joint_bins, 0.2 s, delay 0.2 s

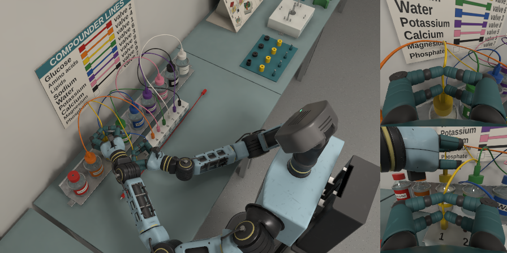R joints 32 -6 -56 77 -56 -46 166, 612 115 105, 98 22 -1, 22 -98 -1, 0, tips 19 -6 109, 19 7 109, -19 8 108, -19 -9 109. L joints 49 33 -48 82 25 -15 117, 726 123 185, 90 -44 -5, -44 -90 -3, 0, tips 19 6 109, 19 -7 109, -19 -9 109, -19 8 108. Torso joints 662. Base. Camera 73 569 1281, 29 -48 -83, -85 -53 1

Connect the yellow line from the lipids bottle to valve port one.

128 128 129 133 131 125 123 0 128 128 128 128 128 128 128 128 128 128 128 128 129 130 129 133 130 124 128 0 128 128 128 128 128 128 128 128 128 128 128 128 128 128 128 128
